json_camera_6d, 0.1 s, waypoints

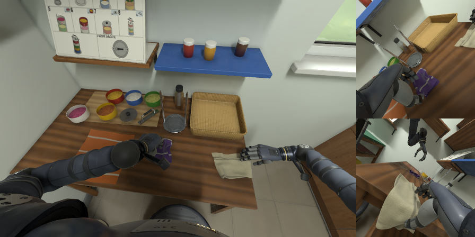R 356 214 696, -50 48 72, -86 -39 -33, 80, tips 15 -1 125, 21 94 125, 4 94 125, -12 93 122, -27 93 108. L -89 141 580, 0 61 79, -33 74 -58, 42, tips 15 -18 125, 21 -75 126, 4 -76 126, -13 -76 122, -27 -78 110. Base. Head 8 52. Camera 697, 0 -62 -79
{"right": {"position": [0.356, 0.214, 0.696], "rotation": [-0.118, 0.783, -0.611, -0.858, -0.390, -0.335], "gripper": 0.080, "thumb": [0.015, -0.001, 0.125], "index": [0.021, 0.094, 0.125], "middle": [0.004, 0.094, 0.125], "ring": [-0.012, 0.093, 0.122], "little": [-0.027, 0.093, 0.108]}, "left": {"position": [-0.089, 0.141, 0.580], "rotation": [0.943, 0.264, -0.205, -0.334, 0.744, -0.578], "gripper": 0.042, "thumb": [0.015, -0.018, 0.125], "index": [0.021, -0.075, 0.126], "middle": [0.004, -0.076, 0.126], "ring": [-0.013, -0.076, 0.122], "little": [-0.027, -0.078, 0.110]}, "base": [0.000, 0.000, 0.000], "head": [0.140, 0.908]}

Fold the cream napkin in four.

{"right": {"position": [0.356, 0.210, 0.690], "rotation": [-0.109, 0.783, -0.612, -0.892, -0.349, -0.288], "gripper": 0.072, "thumb": [0.015, 0.003, 0.125], "index": [0.021, 0.090, 0.126], "middle": [0.004, 0.090, 0.125], "ring": [-0.012, 0.091, 0.122], "little": [-0.027, 0.091, 0.109]}, "left": {"position": [-0.089, 0.141, 0.580], "rotation": [0.941, 0.267, -0.207, -0.337, 0.745, -0.575], "gripper": 0.042, "thumb": [0.015, -0.018, 0.125], "index": [0.021, -0.076, 0.126], "middle": [0.004, -0.076, 0.126], "ring": [-0.013, -0.076, 0.122], "little": [-0.027, -0.078, 0.110]}, "base": [0.000, 0.000, -0.001], "head": [0.142, 0.908]}
